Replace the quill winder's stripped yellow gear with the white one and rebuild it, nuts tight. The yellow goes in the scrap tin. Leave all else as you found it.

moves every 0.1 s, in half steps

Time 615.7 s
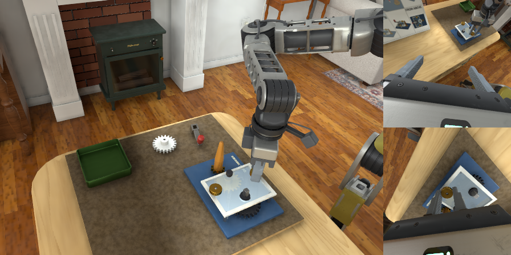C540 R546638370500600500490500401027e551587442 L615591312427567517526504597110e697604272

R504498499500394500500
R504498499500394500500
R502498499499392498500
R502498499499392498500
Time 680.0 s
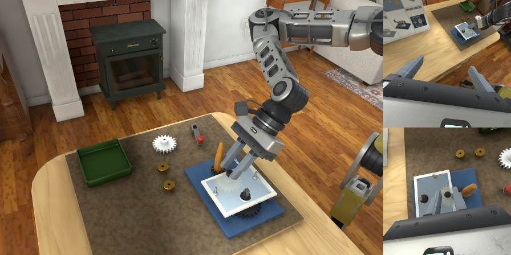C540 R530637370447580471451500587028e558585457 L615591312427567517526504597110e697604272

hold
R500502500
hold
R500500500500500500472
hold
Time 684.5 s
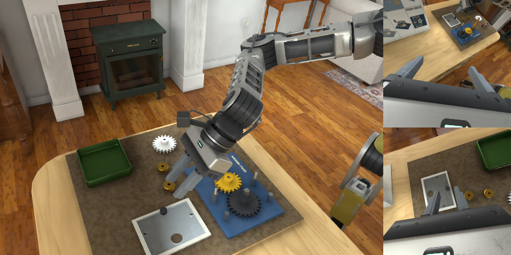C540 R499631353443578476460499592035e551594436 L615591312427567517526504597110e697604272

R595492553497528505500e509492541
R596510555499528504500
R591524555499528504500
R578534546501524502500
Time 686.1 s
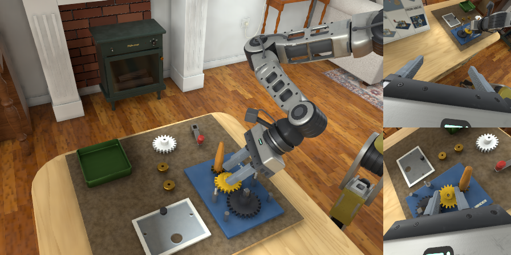C540 R529640370433574495492500600035e556598444 L615591312427567517526504597110e697604272

R500526500500502500500
R501516502
R500504500500500500500
R500500500
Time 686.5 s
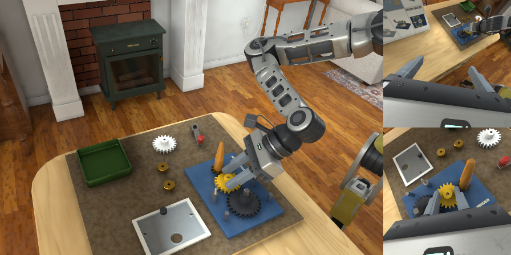C540 R529643370433574495493500600035e556600444 L615591312427567517526504597110e697604272

R500500500500500500465
hold
hold
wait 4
R500486500
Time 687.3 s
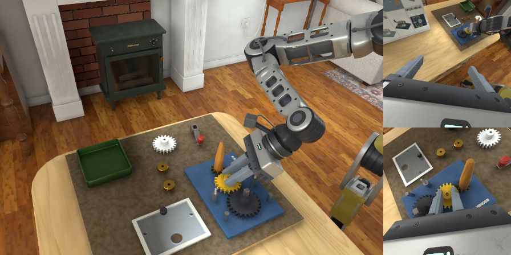C540 R529643370433574496493500600020e556600444 L615591312427567517526504597110e697604272

R500472500
R499464498
R497462497
R485456486500498500500
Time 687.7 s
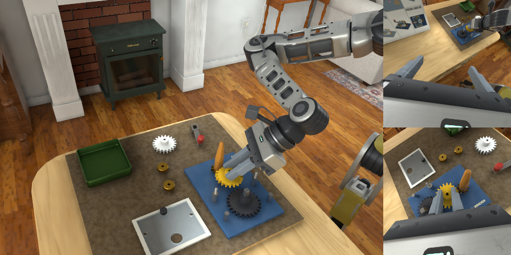C540 R529637370433574496493500600020e555598444 L615591312427567517526504597110e697604272

R469452476500496500500
R441456479500496500500
R415466490500496500500
R400478503500496500500
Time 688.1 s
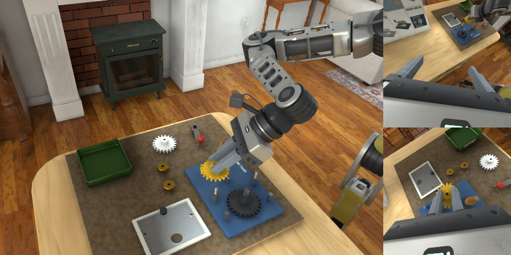C540 R517627366434575494490499600020e553594441 L615591312427567517526504597110e697604272

R397488514501494502500
R395498521499494503500
R397506525498494501500
R398510529500494500500
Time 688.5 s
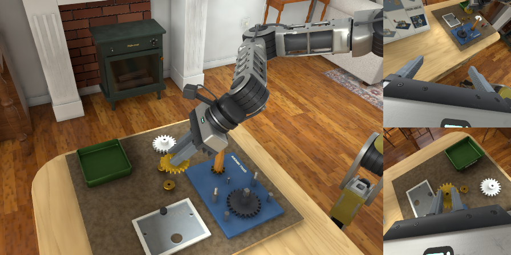C540 R498626370434574492487499599020e553591444 L615591312427567517526504597110e697604272

R399512531501494502500
R399516533e496492493
R401520532501496502500
R404522533500494500500
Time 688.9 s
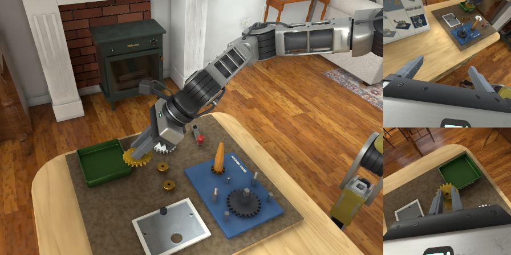C540 R473629377434574489483499599020e552590442 L615591312427567517526504597110e697604272

R410524533500494500500
R429522527
R451520518501498502500
R472514511501498502500
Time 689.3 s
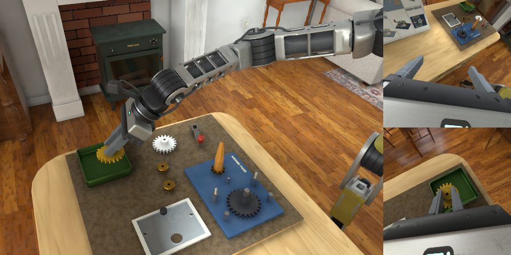C540 R458634383434574487480499598020e550591435 L615591312427567517526504597110e697604272

R487510506
R495506504
hold
hold
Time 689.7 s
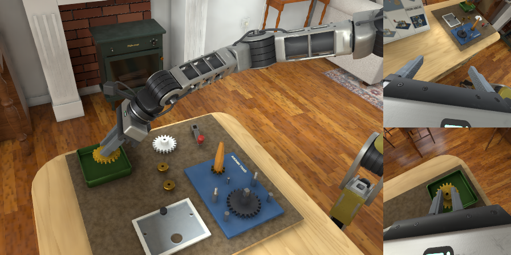C540 R456635384434574487480499598020e550591434 L615591312427567517526504597110e697604272

hold
hold
R500516500
R500530500
R501538497
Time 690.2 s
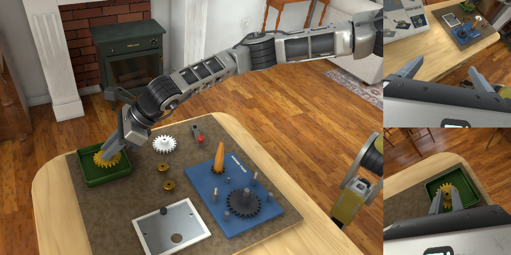C540 R456640384434574487479499598020e550592433 L615591312427567517526504597110e697604272

R500536500
R500526500
R500514500
hold
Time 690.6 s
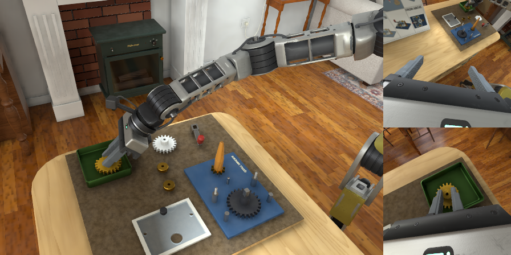C540 R456644384434574487480499598020e551594432 L615591312427567517526504597110e697604272

hold
R500500500500500500516
hold
hold
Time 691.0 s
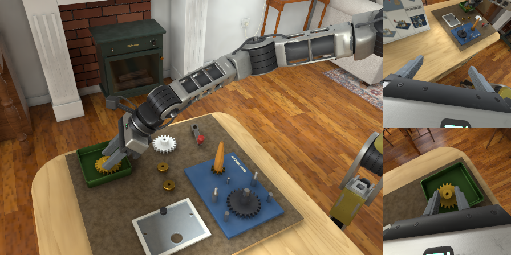C540 R456644384434574487480499598036e551594432 L615591312427567517526504597110e697604272

hold
R500498500
R500492500
R500484500
R500474500
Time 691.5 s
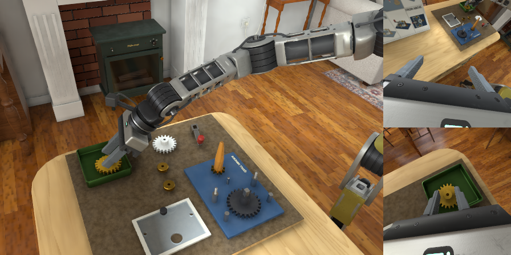C540 R456642384434574487480499598036e551594433 L615591312427567517526504597110e697604272

R503466501
R516466510500502500500
R531470519500504500500
R555480533499506498500
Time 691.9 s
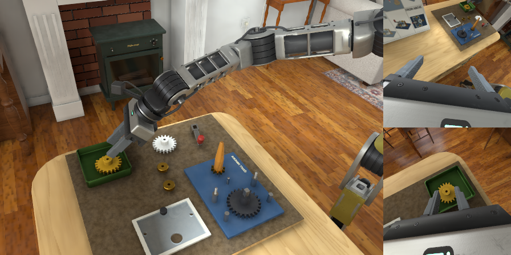C540 R461635387434574488482499598036e551591439 L615591312427567517526504597110e697604272

R573490544499508498500
R584502551499510498500
R584508551499510498500
R581512548499510498500
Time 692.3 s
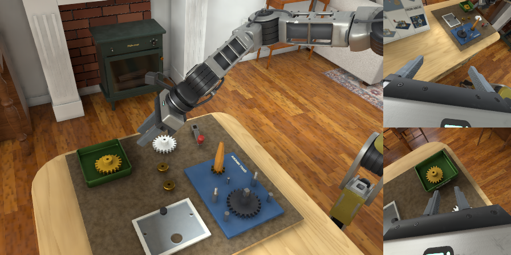C540 R478635397433574493489500599036e557585456 L615591312427567517526504597110e697604272

R575516543501508497500
R557518534501506497500
R539518523499506498500
R521516512
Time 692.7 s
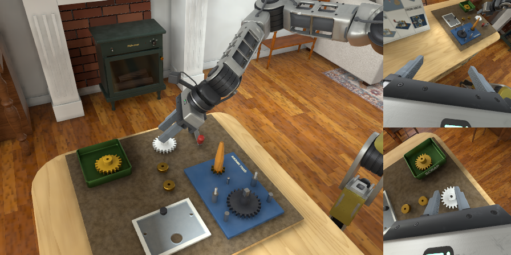C540 R490639403434575496493500600036e562578465 L615591312427567517526504597110e697604272

R510510505
hold
hold
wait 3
R497508503
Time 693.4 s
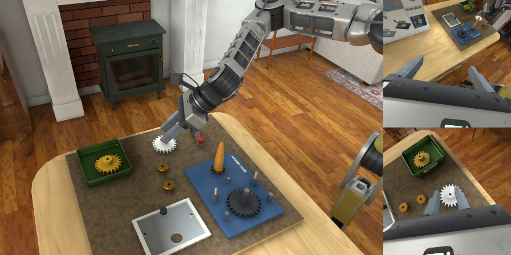C540 R490639404434575496493500600036e562577465 L615591312427567517526504597110e697604272

R496516506500498500500
R497522505
R499522503
R500520500
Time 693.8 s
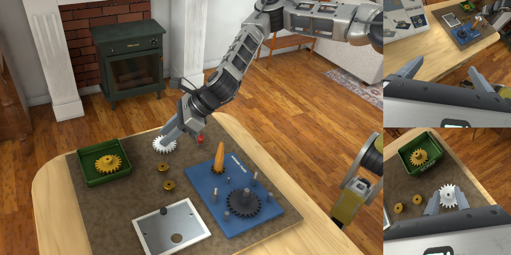C540 R490643404434575495492500600036e562578465 L615591312427567517526504597110e697604272

R500516500
R500510500
hold
hold
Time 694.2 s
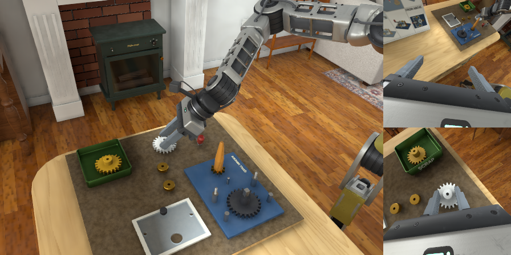C540 R490645405434575495492500600036e562579464 L615591312427567517526504597110e697604272

R500500500500500500465
hold
hold
hold
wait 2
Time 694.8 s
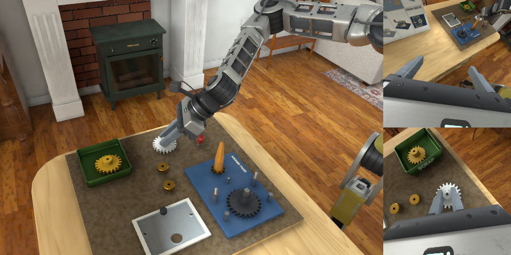C540 R490645405434575495493500600020e562579464 L615591312427567517526504597110e697604272

R500494500
R500488500
R500478500
R501470496
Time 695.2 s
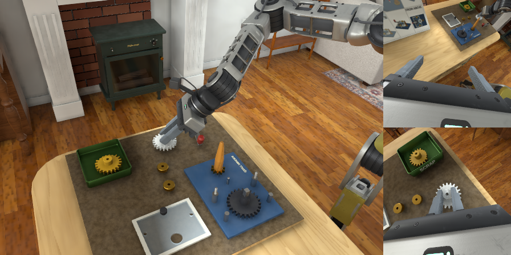C540 R490642405434575495492500600020e562578465 L615591312427567517526504597110e697604272

R506454479500496500500
R514440460500492500500
R524434438502490499500
R534434422500488500500
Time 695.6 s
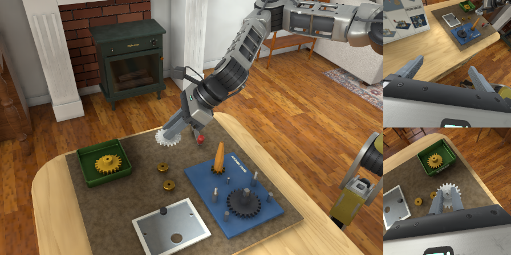C540 R494629394435575491486499599020e561578464 L615591312427567517526504597110e697604272

R540438416500488500500
R544442414500488500500e476524457
R550450413500488500500
R556460415500488500500
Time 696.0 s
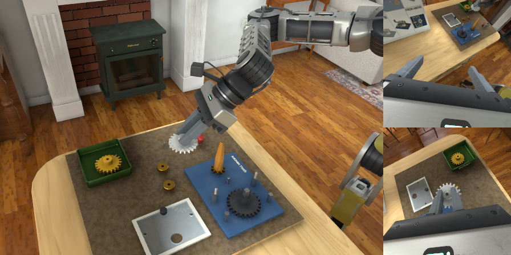C540 R504618375436575486477499597020e556583455 L615591312427567516526504597110e697604272

R567480422500488500500
R576500436500488500500
R578532462500488500500
R574558489500488500500
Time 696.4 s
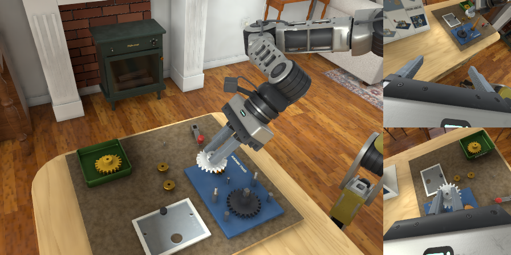C540 R520621364437575480469499595020e553589446 L615591312427567517526504597110e697604272

R564570509500488500500
R549568522500490500500
R532552521
R518532515499496498500
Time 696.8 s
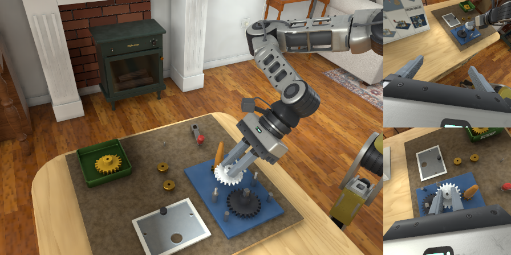C540 R529633368438575476463499593020e557591452 L615591312427567517526504597110e697604272

R509516508
R504508505500498500500
R501506504
R501504502
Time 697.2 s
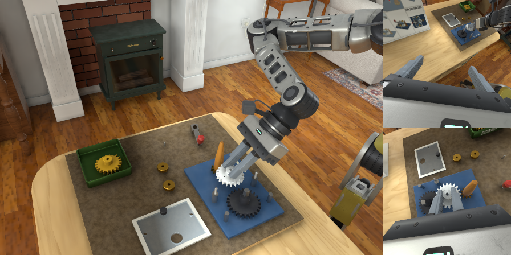C540 R530635369439575475462499593020e558590454 L615591312427567517526504597110e697604272

R503504501
R503504501
hold
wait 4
R501500502
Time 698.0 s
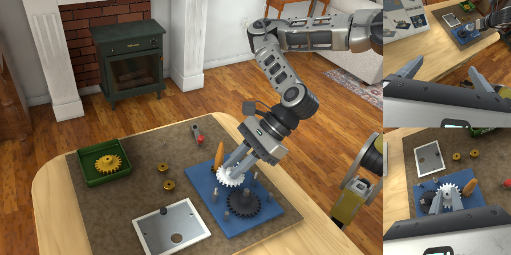C540 R530636369439575475462499593020e558591454 L615591312427567517526504597110e697604272

R499504504
R497506505
R497506505
R499506504
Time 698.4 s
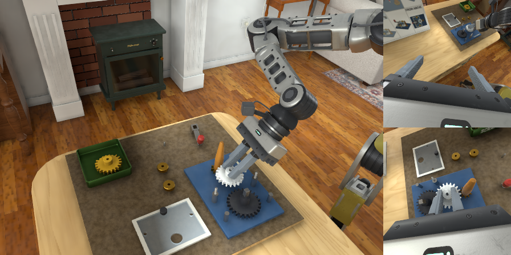C540 R530637370439575475462500593020e558590455 L615591312427567517526504597110e697604272

R501508502500498500500
R501510502
R498510501
R500510500
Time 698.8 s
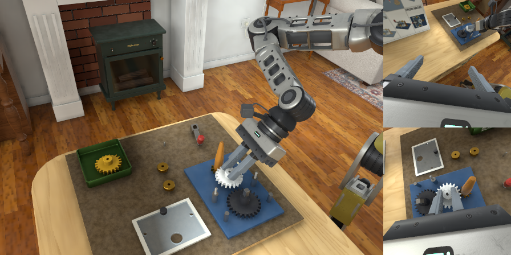C540 R530638370439575475461500592020e558590456 L615591312427567517526504597110e697604272

R500510500
R500508500
R500508500
R500510500
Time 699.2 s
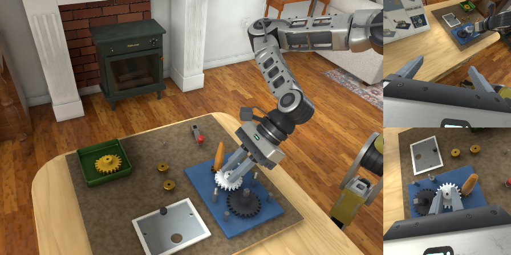C540 R530640370439575475461500592020e559591455 L615591312427567517526504597110e697604272

R500510500
R500510500
R500510500
hold
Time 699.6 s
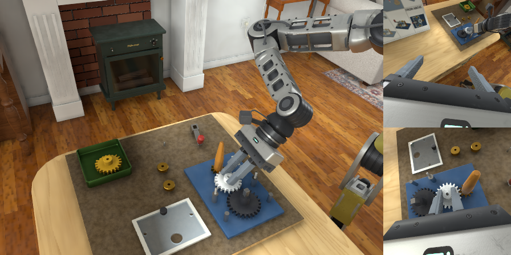C540 R529643370439575475461500592020e559592455 L615591312427567517526504597110e697604272

R502502499
hold
hold
hold
R500502500500500500516
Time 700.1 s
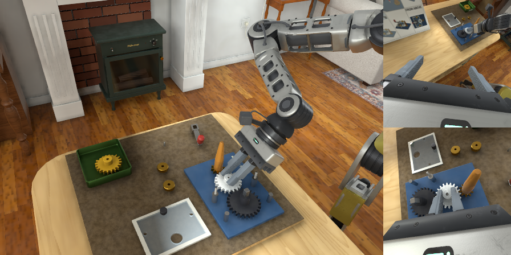C540 R530643370439575475461500592020e559592455 L615591312427567517526504597110e697604272

hold
hold
hold
R500496500
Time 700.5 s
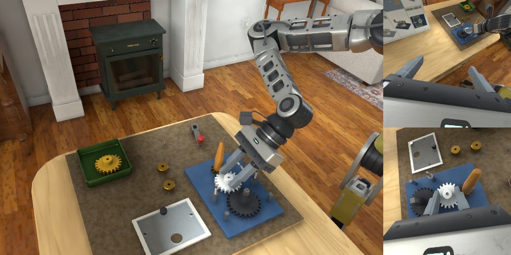C540 R530643370439575475461500592036e559592455 L615591312427567517526504597110e697604272

R500490500
R498478501
R498468501
R495458497500500500493
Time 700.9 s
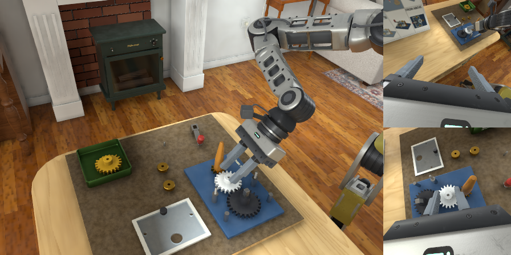C540 R529638370439575475461500592036e559590456 L615591312427567517526504597110e697604272

R487446492501498497500
R469446481501496497500e487484487
R446460469501494497500e484492476
R428482458501494497500
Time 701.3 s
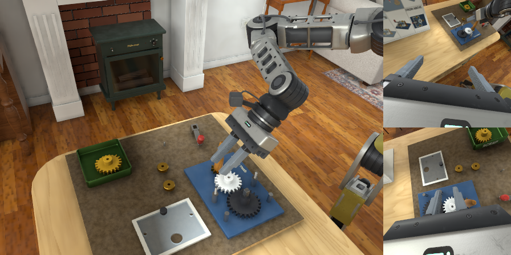C540 R521628365441576474458499591029e556588453 L615591312427567516526504597110e697604272

R418500453501494496500
R418514453501494496500
R419524452501494497500
R425534455502494499500
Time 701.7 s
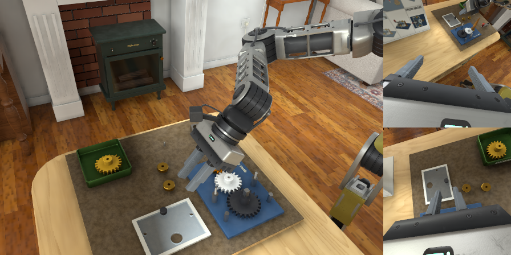C540 R503632355445579472454500589029e553593442 L615591312427567516526504597110e697604272

R430542460502494499500
R446540469501496497500
R467532481
R482524491500498500500
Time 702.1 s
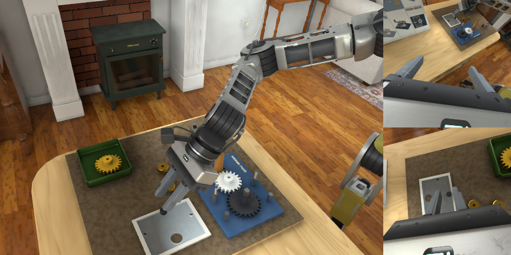C540 R493639349447580471452500588029e551597431 L615591312427567516526504597110e697604272

R493516498
R499508498
R500504500
hold
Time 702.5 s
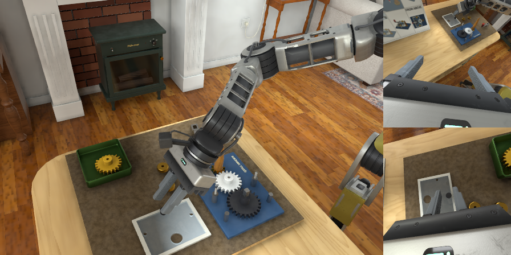C540 R493641349447580471452500588029e552597431 L615591312427567517526504597110e697604272

hold
hold
hold
R500512500
R500524500500498500500
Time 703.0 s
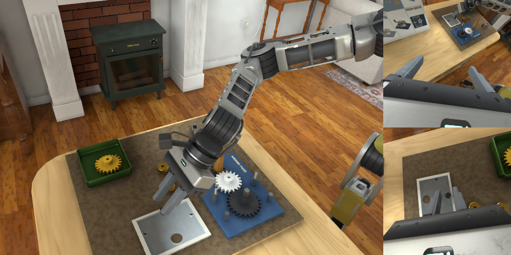C540 R493643349447580471452500587029e552598431 L615591312427567517526504597110e697604272

R502528499
R500524500
R500516500
hold
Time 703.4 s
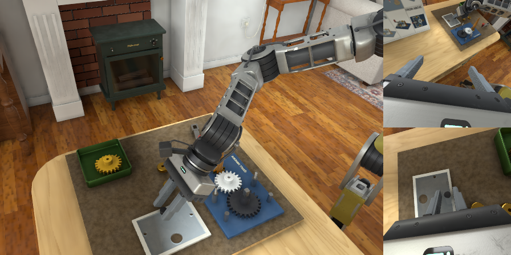C540 R493647349447580471451500587029e552599430 L615591312427567517526504597110e697604272

hold
R500498500500500500472
hold
hold
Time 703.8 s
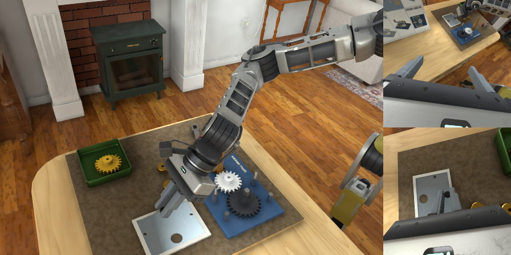C540 R493647349447580471451500587015e552599430 L615591312427567517526504597110e697604272

hold
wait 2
R500488500
R503472501
R511448507
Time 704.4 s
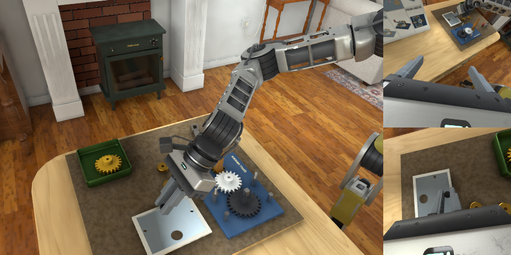C540 R493643350447580471451499587015e552598431 L615591312427567517526504597110e697604272

R523430513
R543426524
R559434533
R574450541
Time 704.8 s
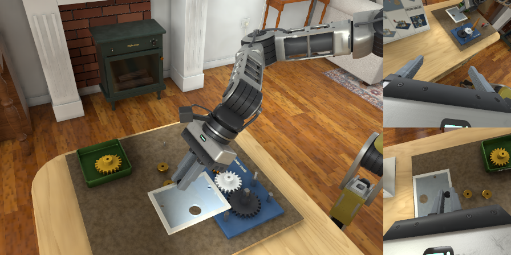C540 R503628355447579471451499587015e552593439 L615591312427567517526504597110e697604272

R582464545
R585478548
R585490548
R579508544e518470549
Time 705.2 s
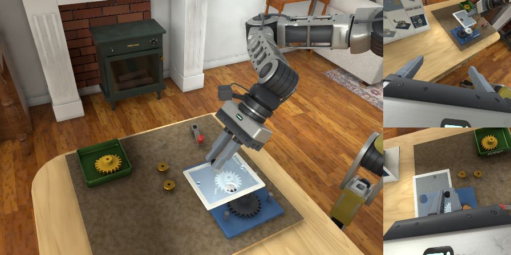C540 R519623364447579470451499587015e555587452 L615591312427567517526504597110e697604272

R569524539e517474539
R546530525
R523526512
R507518502
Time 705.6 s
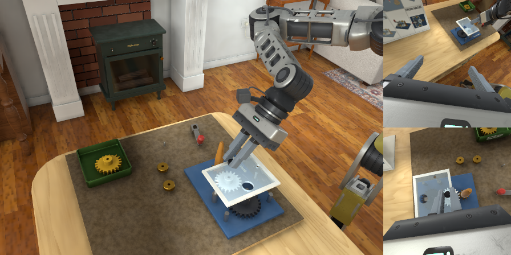C540 R530629370447580471451499587015e558584458 L615591312427567517526504597110e697604272

R503510501
R500504500
hold
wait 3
R500502500
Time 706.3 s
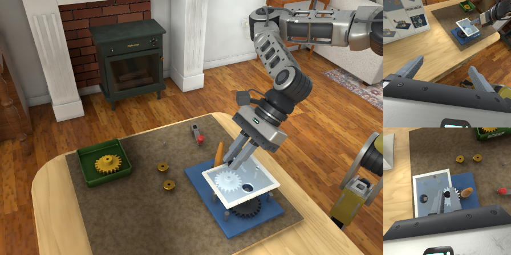C540 R530630370447580471451499587015e558584458 L615591312427567517526504597110e697604272

R500504500
R500508500
R500508500
R500508500
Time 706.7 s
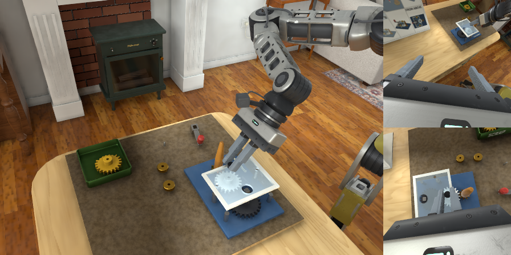C540 R530631370447580471451499587015e558584458 L615591312427567517526504597110e697604272

R501510502
R501510502
R500510500
R500512500
